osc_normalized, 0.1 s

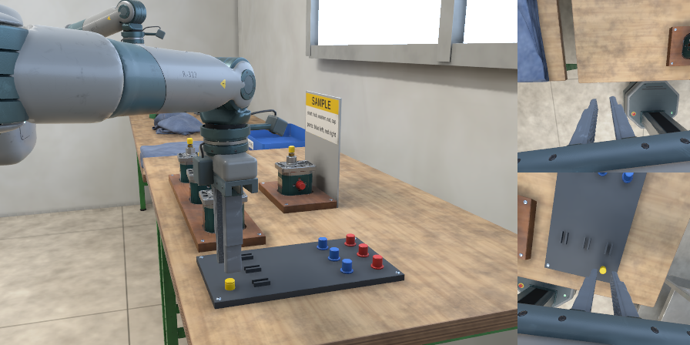R 451 -441 61, 0 0 -100, 10 -99 0, 27. L 369 502 213, 0 0 -100, 11 -99 0, 25. Base. Camera 310 -1114 368, 26 93 -25, 96 -27 -1

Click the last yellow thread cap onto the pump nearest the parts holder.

[-0.003, 0.000, 0.003, 0.000, 0.000, 0.000, 0.59, 0.000, 0.000, 0.000, 0.000, 0.000, 0.000, 0.61, 0.000, 0.000, 0.000]
